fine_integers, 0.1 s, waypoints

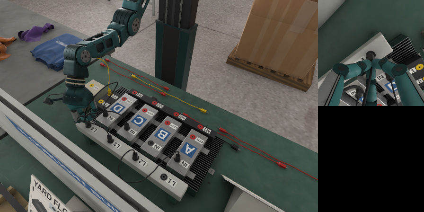R 669 68 173, 0 0 -100, -93 -37 0, 2, tips 0 -8 152, 8 5 153, -9 5 154. Base. Camera 918 547 769, -57 -36 -74, -55 83 3
66884,6773,17348,-25953,17691,64,215,0,-803,15167,838,484,15335,-902,521,15414,0,0,0

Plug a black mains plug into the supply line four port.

67015,6666,16463,-25964,17701,107,2820,0,1531,13611,-2360,-1415,12587,2431,-1369,12571,4,-1,-8
